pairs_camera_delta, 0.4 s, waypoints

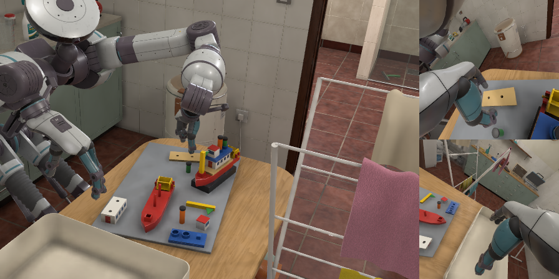R -312 91 1106, -7 88 48, 90 26 -36, 119, tips 21 -14 152, 30 130 154, 6 130 155. L -79 18 1672, -7 89 46, 38 45 -81, 40, tips 22 -16 146, 22 -100 147, 8 -55 93. Camera 891, 7 -88 -48

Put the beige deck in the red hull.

R: position x=+0 y=+0 z=+0 | L: position x=+2 y=+24 z=+33 rotation rx=-2.4 ry=+20.8 rz=+10.7 thumb thumb_x=+0 thumb_y=+0 thumb_z=+0 index index_x=+0 index_y=+0 index_z=+0 middle middle_x=+0 middle_y=+0 middle_z=-1
